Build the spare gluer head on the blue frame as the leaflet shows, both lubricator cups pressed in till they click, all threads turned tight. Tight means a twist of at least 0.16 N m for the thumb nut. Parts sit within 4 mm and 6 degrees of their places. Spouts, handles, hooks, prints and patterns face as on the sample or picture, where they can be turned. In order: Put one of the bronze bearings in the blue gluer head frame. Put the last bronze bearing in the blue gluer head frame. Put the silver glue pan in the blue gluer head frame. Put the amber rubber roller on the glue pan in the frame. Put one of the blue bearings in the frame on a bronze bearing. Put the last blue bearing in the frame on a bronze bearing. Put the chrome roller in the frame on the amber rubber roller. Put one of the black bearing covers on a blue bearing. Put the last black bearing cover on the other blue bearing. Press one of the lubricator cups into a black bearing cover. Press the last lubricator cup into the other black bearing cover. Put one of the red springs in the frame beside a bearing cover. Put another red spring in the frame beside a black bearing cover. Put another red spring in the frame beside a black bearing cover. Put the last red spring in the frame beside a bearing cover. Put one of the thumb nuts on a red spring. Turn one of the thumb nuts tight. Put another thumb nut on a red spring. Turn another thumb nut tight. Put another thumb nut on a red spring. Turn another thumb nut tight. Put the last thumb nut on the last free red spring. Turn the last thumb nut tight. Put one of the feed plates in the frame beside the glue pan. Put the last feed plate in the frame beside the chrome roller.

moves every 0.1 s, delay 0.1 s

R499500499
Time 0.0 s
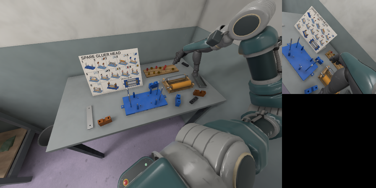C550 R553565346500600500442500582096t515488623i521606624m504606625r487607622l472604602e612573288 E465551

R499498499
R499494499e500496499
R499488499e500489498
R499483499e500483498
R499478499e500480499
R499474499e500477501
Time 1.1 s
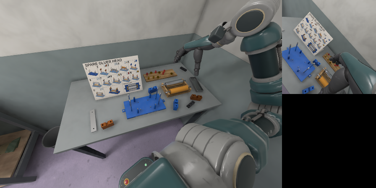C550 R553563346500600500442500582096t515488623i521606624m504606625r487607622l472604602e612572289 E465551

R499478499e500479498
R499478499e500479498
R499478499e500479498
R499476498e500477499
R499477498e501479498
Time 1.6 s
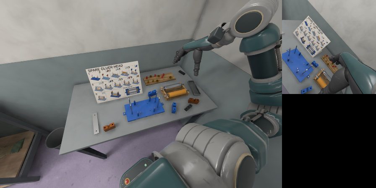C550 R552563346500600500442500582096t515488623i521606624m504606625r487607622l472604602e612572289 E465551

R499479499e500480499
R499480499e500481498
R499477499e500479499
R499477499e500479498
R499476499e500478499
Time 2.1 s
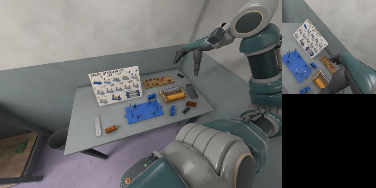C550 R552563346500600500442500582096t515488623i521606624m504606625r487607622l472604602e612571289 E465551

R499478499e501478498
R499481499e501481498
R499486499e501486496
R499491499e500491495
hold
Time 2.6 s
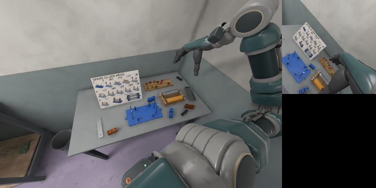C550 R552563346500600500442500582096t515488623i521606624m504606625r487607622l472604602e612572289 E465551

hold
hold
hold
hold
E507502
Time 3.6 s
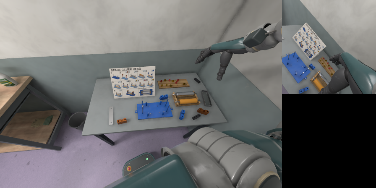C554 R579564331500600500465500594096t515488623i521606624m504606625r487607622l472604602e622572260 E480555

E581521
hold
hold
hold
hold
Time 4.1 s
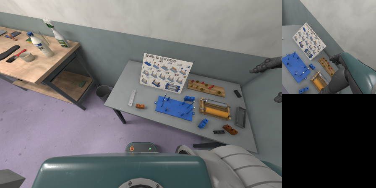C559 R607563301500600500498500600096t515488623i521606624m504606625r487607622l472604602e624571220 E500560

hold
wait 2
B501498498
B504492489
B508483476
B512473463
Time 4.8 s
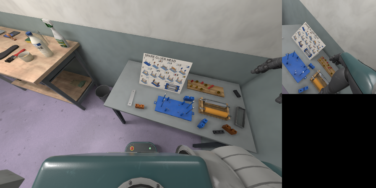C559 R607563301500600500498500600096t515488623i521606624m504606625r487607622l472604602e624571221 E500560

B516464453
B518459447
R499500500 B518458444
B517459445
B516463450
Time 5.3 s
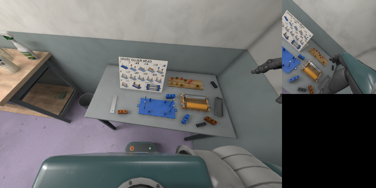C559 R607563301499600500499500600096t515488623i521606624m504606625r487607622l472604602e621571221 E500560

B514469458
B510478470
B505488483
hold
hold
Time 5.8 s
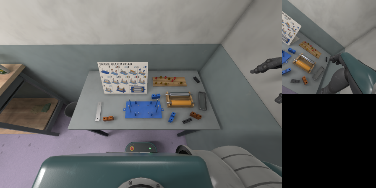C559 R606563301499600500498500600096t515488623i521606624m504606625r487607622l472604602e622571220 E500560

hold
hold
hold
hold
hold
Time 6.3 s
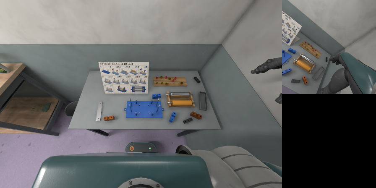C559 R607563301500600500498500600096t515488623i521606624m504606625r487607622l472604602e623571220 E500560

hold
hold
Rr500499500
Ri501500500m501500500r500482501l500495503
Ri502500500r501452490l503467506
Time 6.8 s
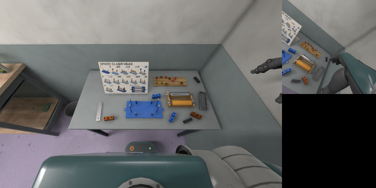C559 R607563301500600500498500600096t515488623i521606624m504606625r487605622l472604602e623571220 E500560

Ri502500500m502500500r502439461l507440489
Rr502459450l507445459
Rr501485464l502474455
Rr501498482l501496472
Rl500500493
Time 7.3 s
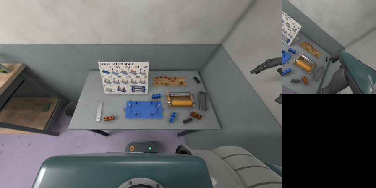C559 R607563301500600500498500600096t515488623i523606624m506606625r490540572l478538565e623571220 E500560

Rr500501496l501500498
Rr500500498l501500498
R498500501500501501500r500500499
R496499502501502503500l500500499
R495499504501503504500l500501499e500504503
R493498505501505505500e500505505
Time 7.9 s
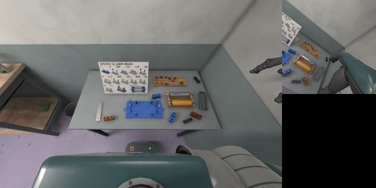C559 R606563301498600501500499600096t515488623i523606624m506606625r490540566l479538560e623571220 E500560

R492498507501506507500e500505507
R490497509502507508500e500504507
R489497510502508509500e501505507
R488495511502508511500e501505509
R487494512502509513500e500506512
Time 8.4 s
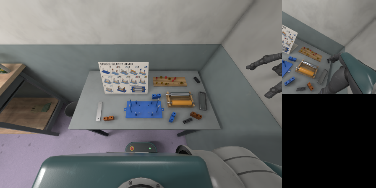C559 R602562306485599504511498599096t515488623i523606624m506606625r490540566l479539560e624573224 E500560

R485493514502511514500e500505513
R484492515502512514500e501504513
R483491515502512515500e501504514
R482489515502512516500e500504516
R481489515501510516500e500503516
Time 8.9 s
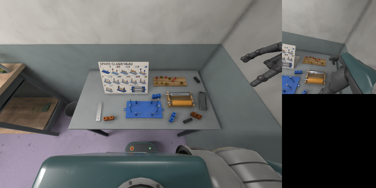C559 R594558313463592512530500595096t515488623i523606624m506606625r490540566l479539560e625574231 E500560

R479491514501507514500e500503516
R477495512500503510500e500504517
R474498510500498506500e499505518
R471500507501493503500e498506517
R469502505501490501500e497507519
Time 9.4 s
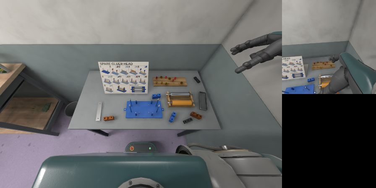C559 R583554320445582516538508592096t515488623i523606624m506606625r490540566l479539560e625574240 E500560

R468502504501488499500e497506521
R467502503501488498500e497504522
R466502502501487498500e496503523
R465501500501486498500e496502523
R465499500503485497500e495502524
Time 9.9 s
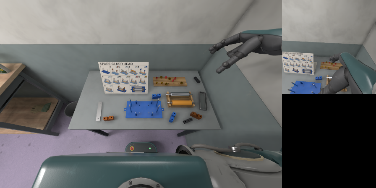C559 R567555322444583506519506598096t515488623i523606624m506606625r490540566l479539560e624575251 E500560

R463497499504484497500e494502526
R461495499505482498500e493500527
R460493498506481498500e493500527
R460493496507481498500e492498526
R461493494507481497500e493493524
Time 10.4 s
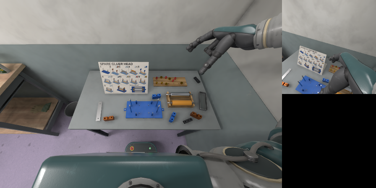C559 R548554321448585495489499599096t515488623i523606624m506606625r490540566l479539560e621574264 E500560

R462493492507482496500e493490524
R463493491507482495500e493488524
R465494490507483494500e494484521
R467496489507483494500e494482518
R469497487506484494500e495481516
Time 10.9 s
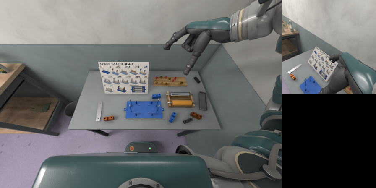C559 R530552317458590490457490589096t515488623i523606624m506606625r490540566l479539560e617568278 E500560

R472498487506485493500e495480515
R475499487506486493500e495478512
R477500487505487493500e495479511
R479501487505488493500e496479509
R482502488505489493500e495478508
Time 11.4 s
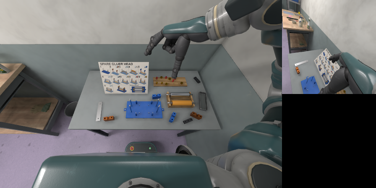C559 R517551311473596491433488573096t515488623i523606624m506606625r490540566l479539560e613556287 E500560

R484502489505490493500
R487503490504491493500e496480504
R489504491503492493500e499476499
R491503491503493493500e499477499
R492503492503494494500e497483501
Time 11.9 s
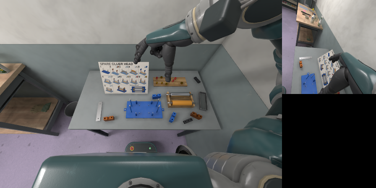C559 R511553307487599495420493559096t515488623i523606624m506606625r490540566l479539560e610544291 E500560

R493503494503495495500e497486500
R494503495502496495500e498488500
R495502495502497496500e499489499
R496502496502497497500e500492498
R497502496501498497500e501494498
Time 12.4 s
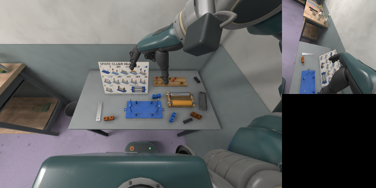C559 R508555304497600499414498552096t515488623i523606624m506606625r490540566l479539560e608536293 E500560

R498501497501499498500e501496498
hold
hold
hold
hold
hold
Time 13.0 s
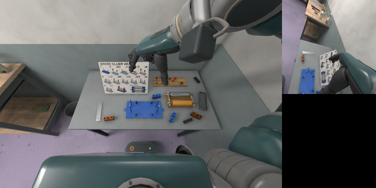C559 R508556303500600500413500550096t515488623i523606624m506606625r490540566l479539560e607534293 E500560

R497500498
R497499497
R497499497
hold
hold
R493510499500498500500t500502500i500495501m500498500
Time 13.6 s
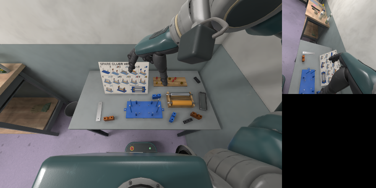C559 R508555303500600500414500550096t515488623i523606624m506606625r490540566l479539560e607534293 E500560

R487521499500496500500t500505501m500495500
R479533500500494499500t500505501m500495500
R473541500500492499500t500506502i500498501m500499500
R470545500500492500500t500501500i501500500m500498500
R471546499500492501500e482522518
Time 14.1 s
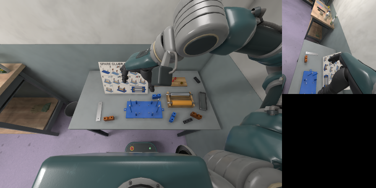C559 R499570303501600500409501541092t515494625i523600626m506602625r490540566l479539560e602539300 E500560

R471546498500492501500
R471546499501492500500
R471546500501492500500
R471546500500492500500
R471546499500492501500
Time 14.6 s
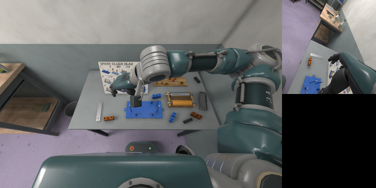C559 R484594304500600500404501528092t515493624i524600625m506600625r490540566l479539560e590552310 E500560

R471546499501492501500
R471546499501493500500
R471546500500493500500e474528506
R471546500500492500500e475525505
R472546500501492500500e475525503
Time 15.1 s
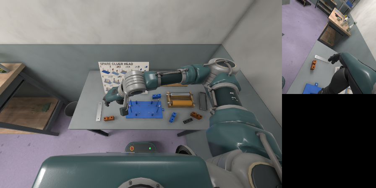C559 R470619304500600499401500514092t515493624i524600625m506600625r490540566l479539560e576569315 E500560

R472546499501492501500e474526501
R471546499500492501500
R471546499500492500500
R471546500500492500500
R472546500500493501500
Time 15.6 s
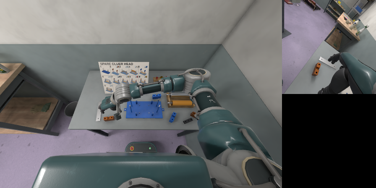C559 R455643304501600499400501499092t515493624i524600625m506600625r490540566l479539560e561581316 E500560

R473546500501493501500
R476547499501492500500
R479547499501492500500
R485538499500495501500e477513494
R492527499500497501500
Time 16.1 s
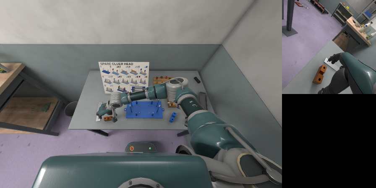C559 R443668304500600500401500485092t515493624i524600625m506600625r490540566l479539560e545592313 E500560

R497513500
R500504499
R500500499
hold
R499500499
R497503499
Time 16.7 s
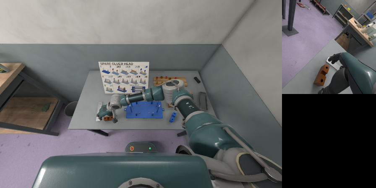C559 R442673304500600500401500483092t515493624i524600625m506600625r490540566l479539560e542595311 E500560

R496508499
R494515499500501499500
R494519499t500505500i500497500m500497500
R496520500t500507501m500498500
R498518499t500520502i499491502m500491500r500501498l500500498
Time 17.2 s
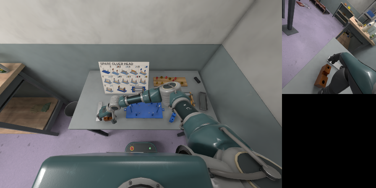C559 R440679305501600500401500484087t515496624i524598625m506599625r490540566l479539560e537599309 E500560

R500513499t500504500i500499500m500498500r500501500l500499500
R500508499t500495499i500500499r500500501l500500501e500508494
Rt500491499i500502499
Rt500495500
Rt500499500
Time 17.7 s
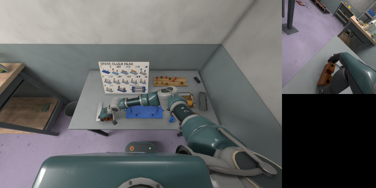C559 R440684305500600499401500484082t515499624i524596625m506596625r490540566l479539560e537602306 E500560

Rt500505500i500495500m500495500
Rt500504500
Rt500504500i500496500m500495500
Rt500504500i500501500m500499500
R500500499t500504500i500501500
Rt500504500
Rt500499500
Rt500515500i499492501m500491500r500500498l500500498
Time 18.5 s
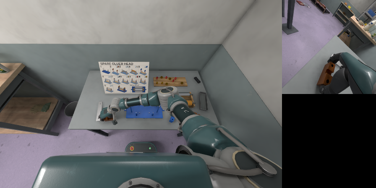C559 R440684305500600500401500484073t515504625i524593625m506592625r490540566l479539560e537602306 E500560

Rt502532496i499483500m500483498r500500497
Rt503544491i499478499m500478496r500500497l501500497
Rr500500497
Rt503544490i499477499m500477496r500500497l501501497
Rr500500497
Rr500500497l500500498
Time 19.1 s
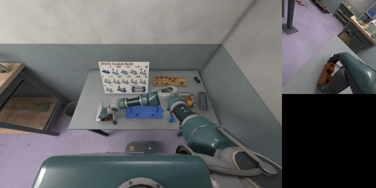C559 R440684305500600500401500484068t515507625i524590626m507590625r490540561l479540555e537602306 E500560

Ri498477498r500500497l500500498
hold
Rr500501498l500501498
R501500499
hold
Rr499501499l500501499
R501500499
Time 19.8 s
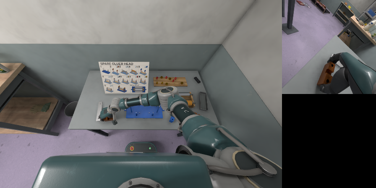C559 R440684305501600500401501484068t515507625i524590626m507590625r490541557l478541552e537602307 E500560

hold
Rm499476496r500501499
R500495499501501500500
R500487499501503500500
R500471499500507501500
R500458499500512501500
R503448500500516501500
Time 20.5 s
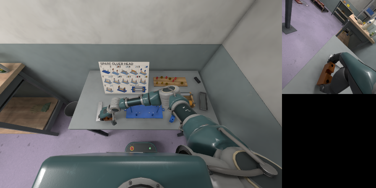C559 R441679304501600500401501489068t515507625i524590626m506590625r490542556l478542551e540600307 E500560

R508447501500519500500
R515450503500520500500
R523455504500520500500
R532462506500519500500
R538469507500519500500e536494497
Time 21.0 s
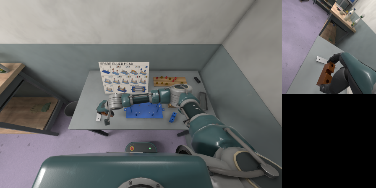C559 R446655306500600500402500522068t515507625i524590626m506590625r490542556l478542551e552599309 E500560

R543476508499519499500e539494494
R546481509499519499500e541495491
R548486509500519499500e542496487
R548487509500519500500e541495485
R548487509500519500500e540493484
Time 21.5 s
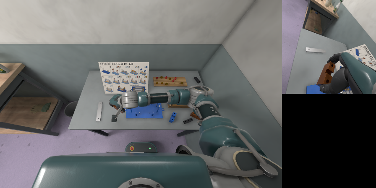C559 R471642311500600500418500557068t515507625i524590626m506590625r490542556l478542551e577596302 E500560

R548487509500519499500e538491483
R547487509500519499500e537490481
R547487510500519499500e536487480
R548488510500519499500e535486479
R548487509500519499500e534484478
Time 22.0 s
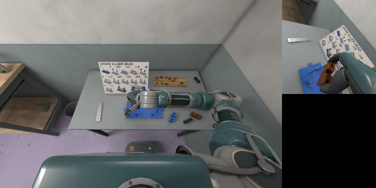C559 R494637317499600500439500579068t515507625i524590625m506590625r490542556l478542551e592593295 E500560

R548487509500519499500e533483477
R548488509500519499500e531481476
R547492509500519500500e529481474
R546498509500519500500e526482473
R541510508500519499500e519491475
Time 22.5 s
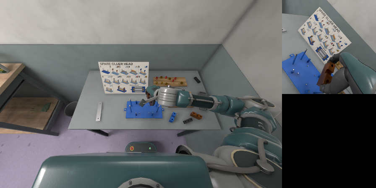C559 R519631322500600499470500595068t515507625i524590625m506590625r490542556l478542551e609584282 E500560

R534521507500518499500e512498480
R521524503500513499500e505504487
R509520501501508499500e501506493
R501511499501504500500e499504497
Re500500499
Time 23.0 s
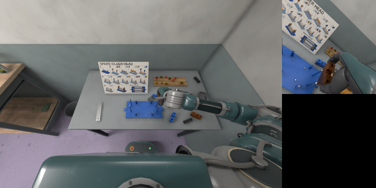C559 R534641326500600500496500600068t515507625i524590625m506590625r490542556l478542551e614583274 E500560

hold
hold
R499498499
hold
R499501500
R499503500500501499500
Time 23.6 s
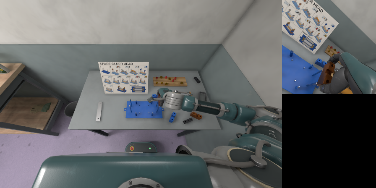C559 R535642326500600500498500600068t515507625i524590625m506590625r490542556l478542551e614584274 E500560

R498505499
R498505499
R499505499500500500500
R500504499
hold
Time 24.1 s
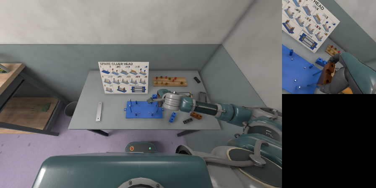C559 R535646326500600500498500600068t515507625i524590625m506590625r490542556l478542551e613585274 E500560

hold
R499498499
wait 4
R498498499
hold
hold
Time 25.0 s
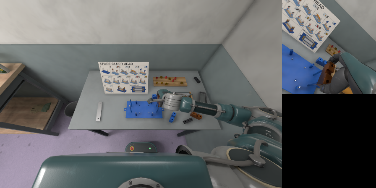C559 R535646326500600500499500600068t515507625i524590625m506590625r490542556l478542551e613586274 E500560

hold
R499504499t503538492i499481499m499480496r500501500
R499512499500500501500t503533494i499483499m499483497
R500517499500500504500t503530496i500485500m499484498
R501518499500500508500t502527496i500487500m499486498
R502515499500500514500t501526497m500487498
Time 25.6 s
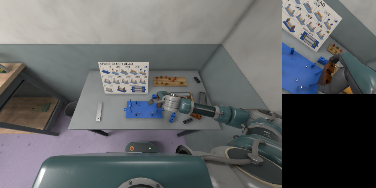C559 R535652326496600499498501600069t516506625i524590625m506590625r490543556l478542551e613587272 E500560

R503511499501500518500t501524497i499488500
R503509499501500519500m500488499
R503510499500500519500t501523498i500489500
R503511500500500520500m499489499
R503512499500501519500t500522498
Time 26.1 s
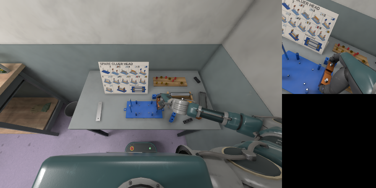C559 R535659327465594499498500600069t516506624i524590625m506590625r490543556l478542551e618584263 E500560

R502517499500501513500
R501523499500500507500i499490500e496509497
R500529499e493514500
R500532499500500499500
R500531499m501490499
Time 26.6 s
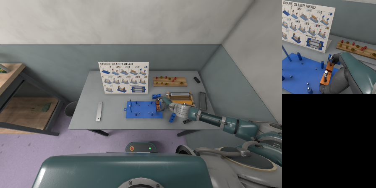C559 R535671327450587499498500600069t516506624i524590625m505590625r490543556l478542551e617588259 E500560

R500525499500500498500
R500515499
R499509499t500516499i499492500m500492499
Rt500505500i500497500m500497500
R500501499500500499500t501500500i500501500m499500500
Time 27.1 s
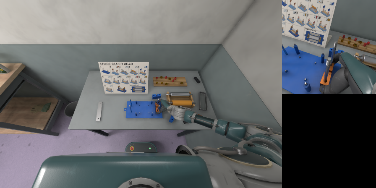C559 R535681327452588499498500600070t515505624i524590625m506590625r490543556l478542551e614595259 E500560

Rt501499500i500502500m500501500
Rt500499500i500502500m500502500
Rt500499500i500503500m500503500
Rt500494500i500506500m500506500r500499501l500499501
Rt499491500i499506500m500506500r500500503l500500503
